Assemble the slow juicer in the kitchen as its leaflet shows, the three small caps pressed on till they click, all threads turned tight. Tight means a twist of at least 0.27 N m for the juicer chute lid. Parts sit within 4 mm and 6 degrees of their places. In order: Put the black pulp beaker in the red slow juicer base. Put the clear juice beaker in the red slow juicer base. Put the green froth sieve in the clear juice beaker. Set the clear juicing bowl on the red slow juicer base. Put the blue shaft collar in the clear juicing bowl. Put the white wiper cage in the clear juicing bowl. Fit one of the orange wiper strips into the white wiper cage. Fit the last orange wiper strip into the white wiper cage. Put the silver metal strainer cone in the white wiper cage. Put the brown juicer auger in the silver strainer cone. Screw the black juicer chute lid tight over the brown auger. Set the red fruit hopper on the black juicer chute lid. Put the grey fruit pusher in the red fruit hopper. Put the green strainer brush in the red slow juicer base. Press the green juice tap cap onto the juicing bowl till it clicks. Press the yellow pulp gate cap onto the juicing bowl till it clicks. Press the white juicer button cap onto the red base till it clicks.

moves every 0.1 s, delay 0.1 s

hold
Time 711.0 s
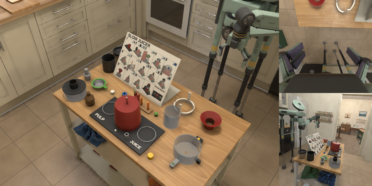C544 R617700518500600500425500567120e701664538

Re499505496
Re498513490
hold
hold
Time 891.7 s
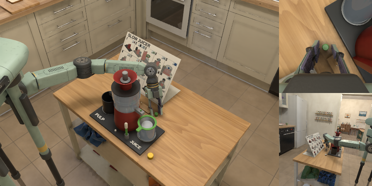C544 R520768491512591460404500470037e422711519

R500500500
hold
hold
hold
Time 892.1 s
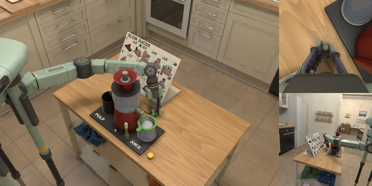C544 R520768491512591460404500470020e422711519

hold
hold
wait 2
R500492500501502500500
R500483500501504499500
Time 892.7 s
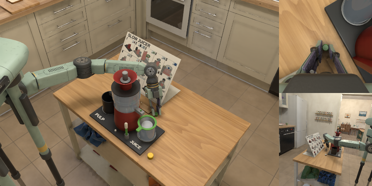C544 R520768491512591460404500470019e422711519

R499472500502509499500
R497466500503514499500
R496462499504518499500
R495459498504519498500
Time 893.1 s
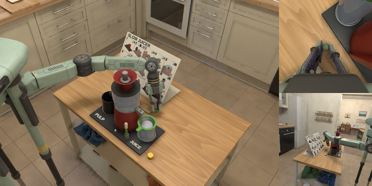C544 R520758491509592461402502482019e424706518

R493458499504520498500
R491459499504520498500
R490461498504520498500
R490465495503519498500
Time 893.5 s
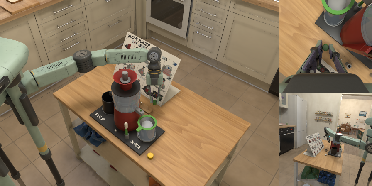C544 R517741491501594465401505510019e426696514

R491471493503519498500
R492476491503519499500
R494481489503520499500
R494484486503520500500
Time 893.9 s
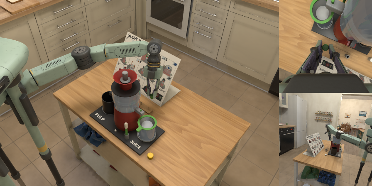C544 R513729488495595470407507537019e428688510

R495488485503520500500
R495491484503519501500
R496493484503519501500
R496493483503520500500
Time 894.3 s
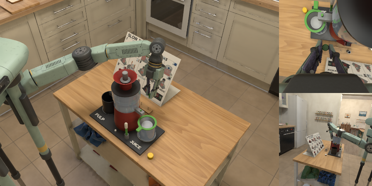C544 R511724483488596475419505559019e431684502

R496494483503520500500
R496494484504519500500
R496494484503519500500
R495495485502520500500
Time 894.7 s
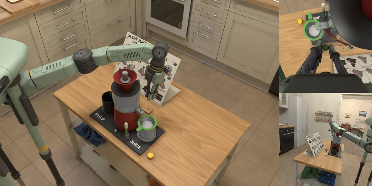C544 R509721475481597485442501581019e433682494

R495496487501520501500
R495497488501519501500
R496497489501519502500
R495497490501520502500e501493486
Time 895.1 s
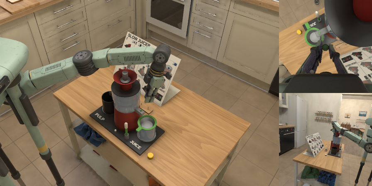C544 R508719470478597492464499593019e435680488

R495498491500520502500e500490488
R495499494500519502500e499491491
R495500494499519503500e500493488
R494499493499519504500e500493487
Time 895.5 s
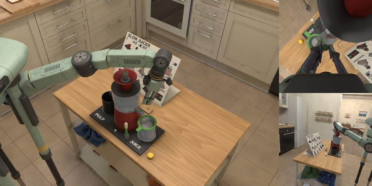C544 R506718466474597501495498600019e435677483

R494499494500519504500e499493488
R495499494501519503500e499493490
R495500494501520503500e499494492
R495499494501520503500e499494494
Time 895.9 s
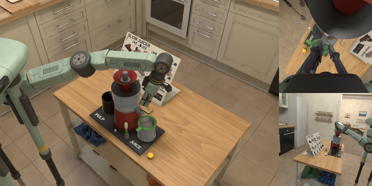C544 R503718463470595508523499597019e435674478

R495499494501519503500e499494494
R495499495501519503500
R495500495501519503500
R496501495501520503500
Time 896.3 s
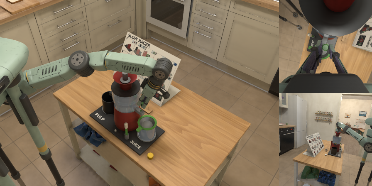C544 R501717461470594518549499587019e434672476

R497503496502519503500
R498504497502519503500
R498505498502518502500
R499505499502517502500
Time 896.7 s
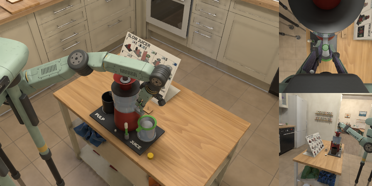C544 R500718459472592527569500573019e434670476

R500504500501513501500
R500503500501509501500
R500502501500505500500
R500501500500502500500
